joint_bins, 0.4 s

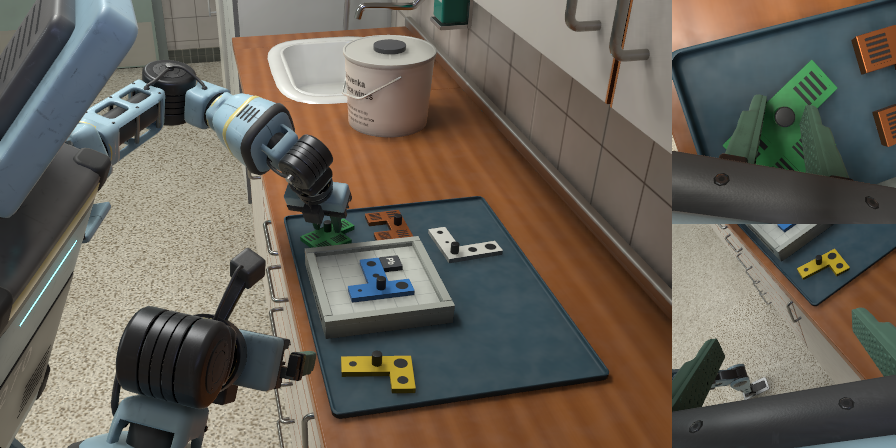R joints 84 36 -25 124 -83 89 -1, 416 -100 257, 13 77 -63, 98 -20 -4, 110. L joints 126 78 -113 113 -119 89 114, 442 524 30, 13 47 -87, 97 -24 1, 31. Torso joints 435. Base. Camera 548 -697 785, -6 85 -52, 100 7 -1

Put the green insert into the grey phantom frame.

128 128 128 128 128 128 128 255 128 128 128 128 128 128 127 0 128 128 128 128
